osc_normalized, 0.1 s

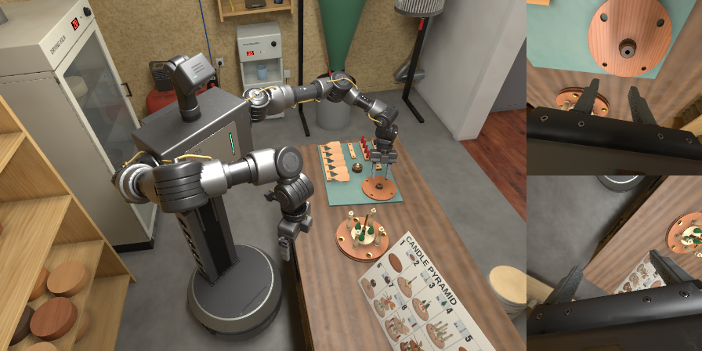R 520 -44 421, 0 0 -100, -26 97 0, 110. L 460 624 120, 20 -29 -93, 81 58 -1, 48. Base. Camera 867 -446 1219, -53 47 -71, 72 69 -8

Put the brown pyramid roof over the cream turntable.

[0.000, 0.000, 0.000, 0.000, 0.000, 0.000, -1.00, -0.002, 0.032, -0.046, 0.000, 0.000, 0.000, 0.12, 0.000, 0.000, 0.000]
